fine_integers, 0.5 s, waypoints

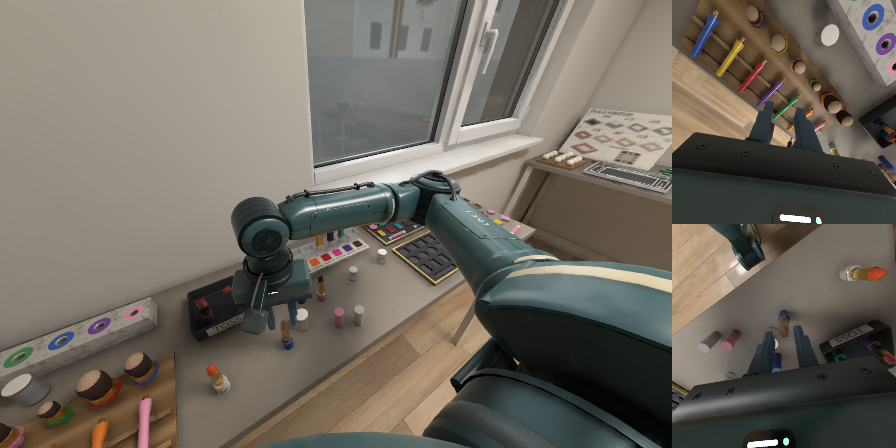R 352 -94 95, 1 0 -100, 32 95 0, 27. L 385 302 162, 1 0 -100, 51 -86 1, 30. Base. Camera 103 -48 470, 69 -45 -57, -54 -84 0
35194,-9354,9507,5041,30904,-16,2733,38503,30228,16189,30228,8300,185,2966,0,0,0

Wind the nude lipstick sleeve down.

35194,-9354,5307,5117,30909,29,2733,38499,30244,16190,30229,8302,182,2966,-23,0,0
